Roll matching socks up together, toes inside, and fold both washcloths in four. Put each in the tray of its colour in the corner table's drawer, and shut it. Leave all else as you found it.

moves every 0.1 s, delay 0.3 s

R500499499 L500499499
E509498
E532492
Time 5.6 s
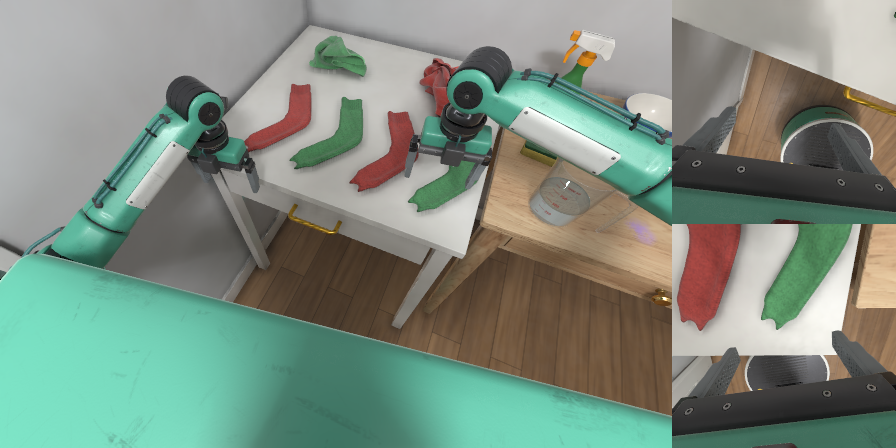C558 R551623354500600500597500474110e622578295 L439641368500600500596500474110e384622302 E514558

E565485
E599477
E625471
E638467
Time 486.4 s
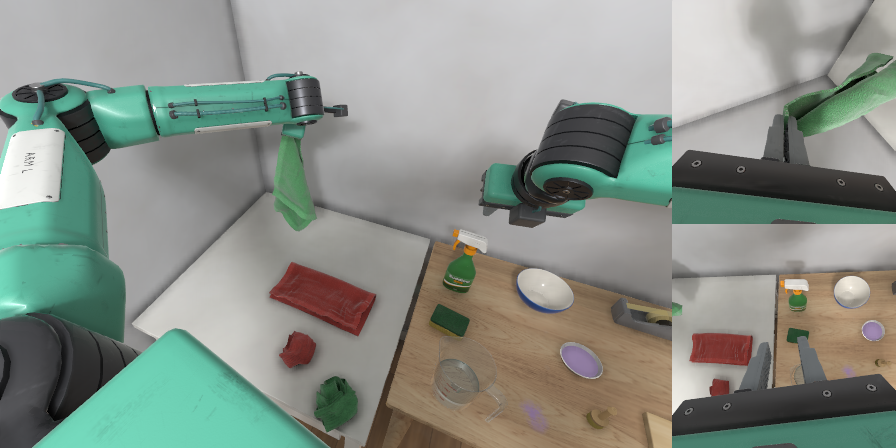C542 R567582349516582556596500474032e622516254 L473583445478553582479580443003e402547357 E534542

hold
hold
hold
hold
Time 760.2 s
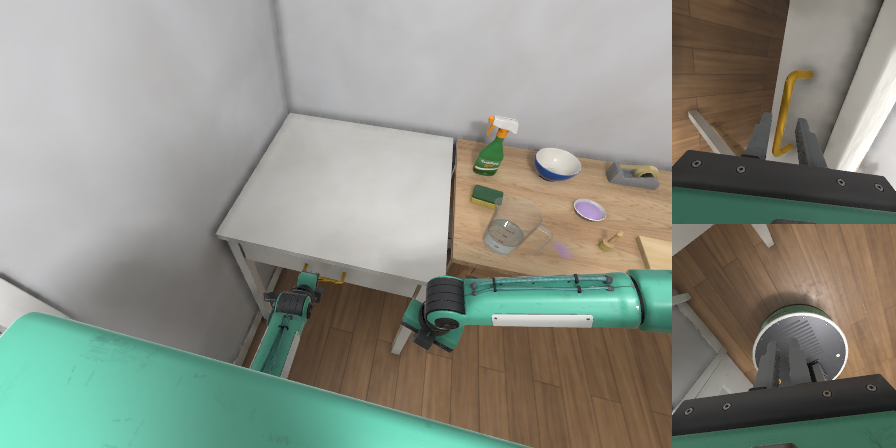C552 R547684309499600500583500444012e627586286 L482718367519569569519428567029e452652243 E514552

L498495495
L498495495
L499496496
hold
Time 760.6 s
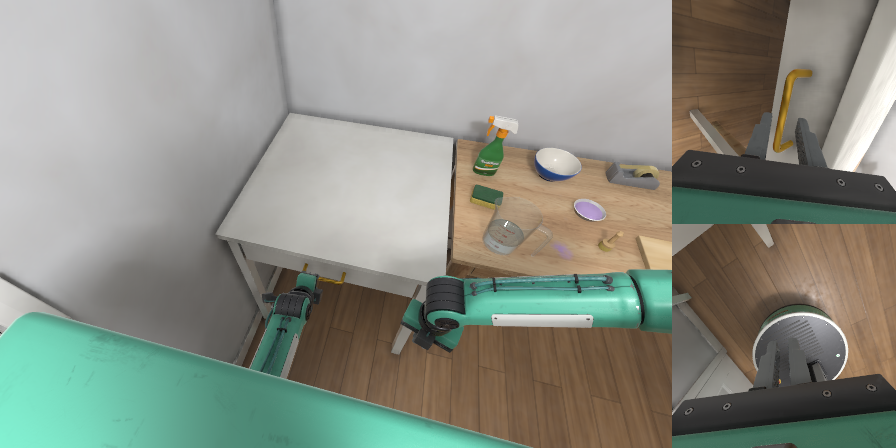C552 R547684309499600500583500444012e626586286 L482717365519570569519428567029e452652241 E514552

hold
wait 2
R499499499500500500540 L498495495500500500540
R499499499500500500540 L497490490500500500540
R499499499500500500540 L495485484500500500540
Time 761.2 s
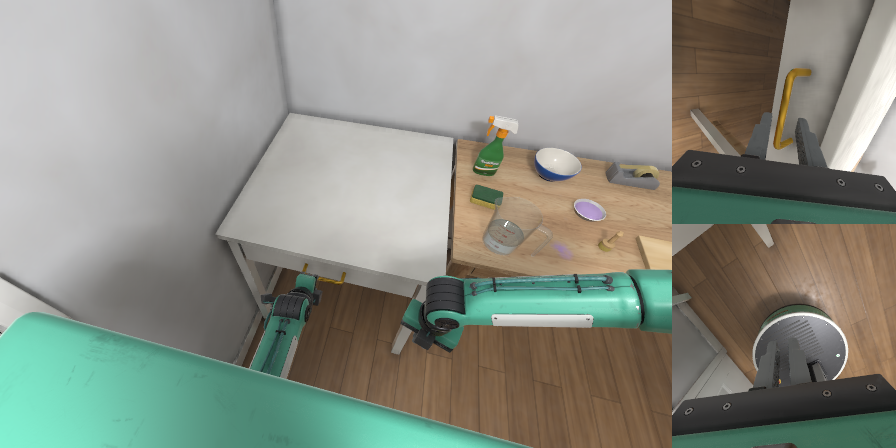C552 R547684309499600500583500444012e627586286 L481716364519569569519428567029e451652239 E514552

R500499499500500500540 L494481481500500499540
R500499499500500500540 L494480479500500499535
R499499499500500500533 L494480479500500500500e493495479
L494480479e483496481
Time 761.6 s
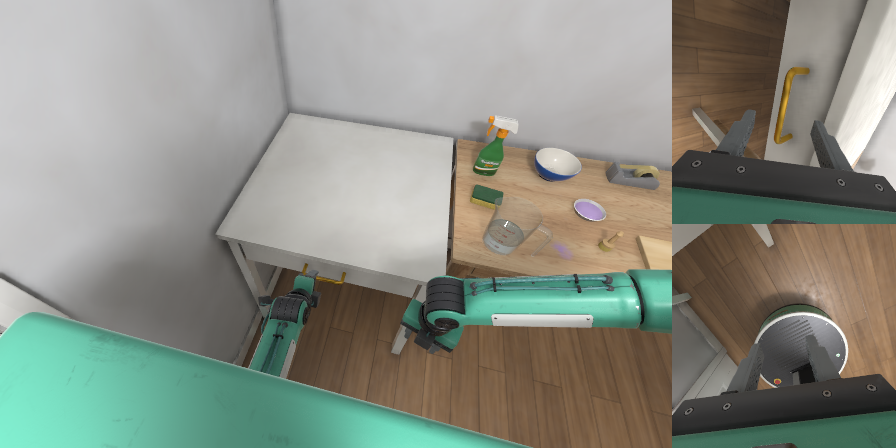C552 R547684309499600499583500444055e626586286 L480712361519570569519428567075e451651234 E514552

L493480479499500500500e481497482
L493480479e487496481
R500499500 L494480480e493494481
L495484483e496494484
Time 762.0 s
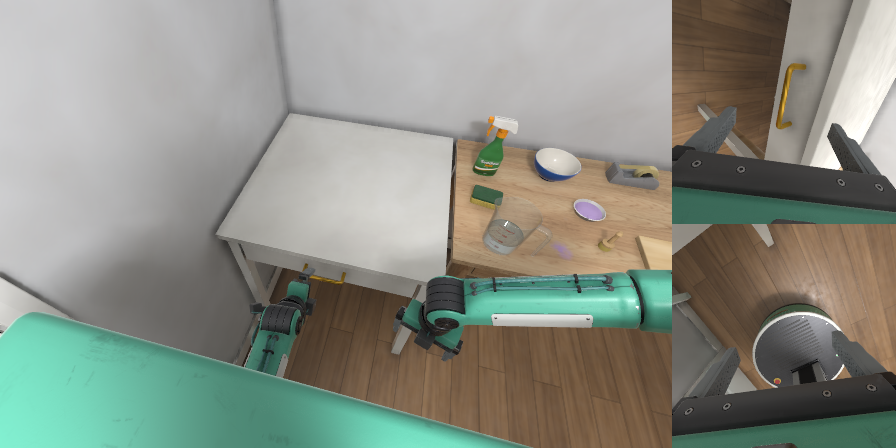C552 R547684309499600499583500444110e626586287 L478704352519570569519428567110e446650225 E514552

L497488487e497496489
L498494493e499498495
hold
L499499500
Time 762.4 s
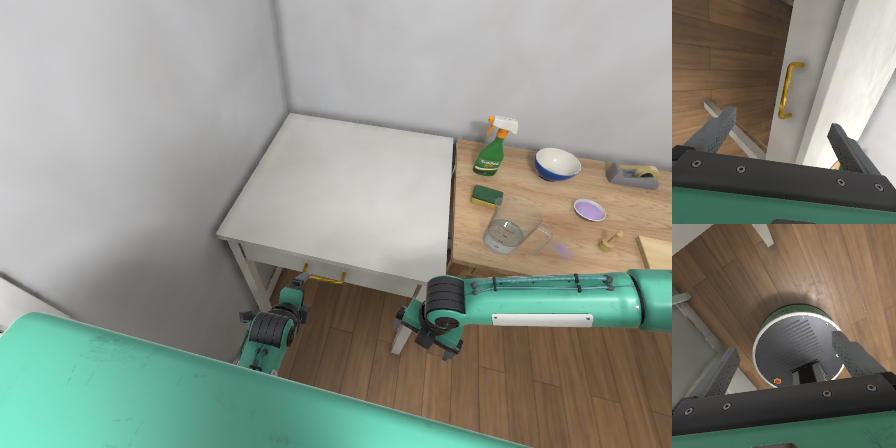C552 R547684309499600499583500444110e627586287 L475696344519570568519429568110e442647217 E514552

hold
hold
hold
R499499499
R498499499
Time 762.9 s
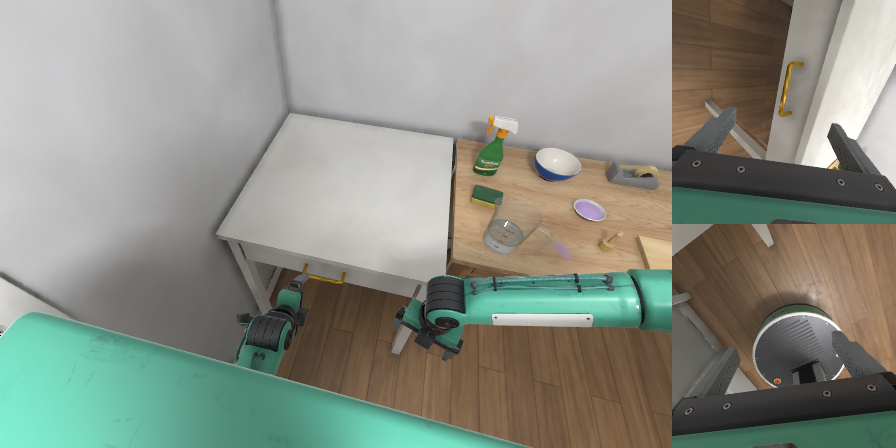C552 R547684309499600499583500444110e627586287 L475694342519570568519429568110e442646215 E514552

hold
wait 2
R500499499
hold
hold
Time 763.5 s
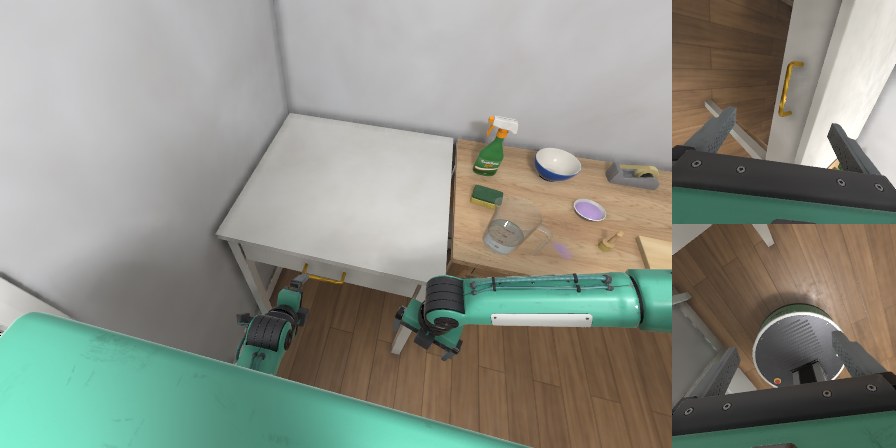C552 R547684309499600499583500444110e626586287 L475694342519570568519429568110e442646215 E514552

hold
hold
hold
hold
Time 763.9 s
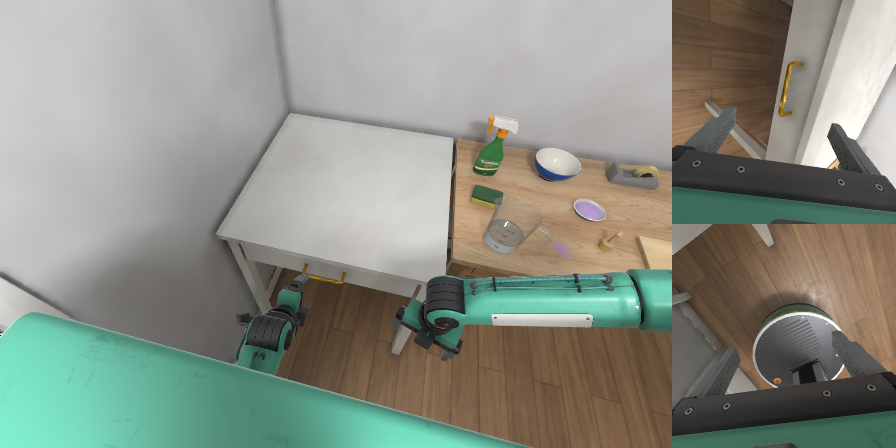C552 R547684309499600499583500444110e627586287 L475694342519570568519429568110e442646215 E514552

hold
hold
hold
hold
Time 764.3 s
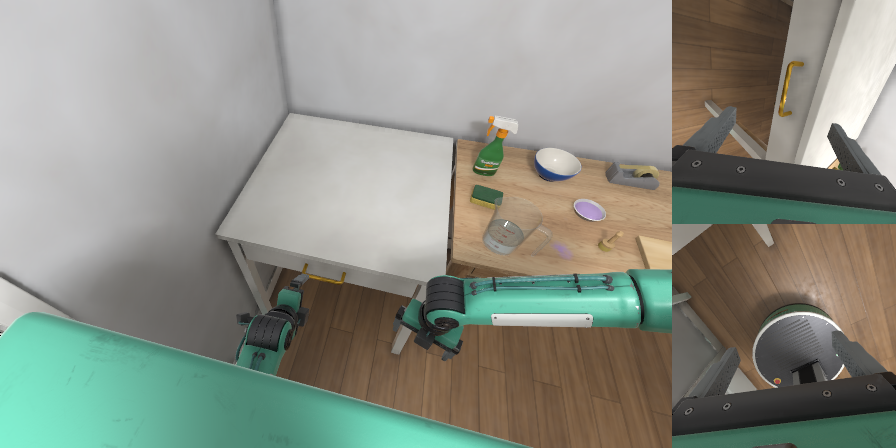C552 R547684309499600499583500444110e627586287 L475694342519570568519429568110e442646215 E514552

done
